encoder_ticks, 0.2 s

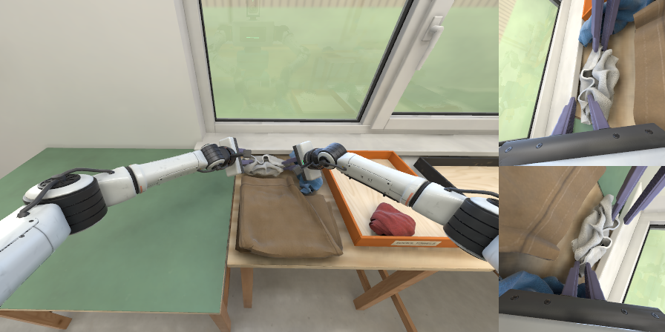R joints 65 31 -77 66 -118 36 -77, 725 -155 35, 64 32 -70, 63 30 72, 14. L joints 72 15 -90 59 -134 26 -19, 743 6 64, 72 -40 -57, -68 -24 -69, 29. Torso joints 294. Base. Head 0 41. Camera 154 0 531, 75 0 -66, 0 -100 0
2790,2401,1174,2794,702,2457,1169,14,2867,2219,1020,2718,525,2347,1831,29,294,0,0,2048,2049,2517

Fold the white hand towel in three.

2791,2399,1174,2793,702,2457,1168,14,2866,2209,1017,2698,534,2339,1821,29,294,0,0,2048,2048,2517
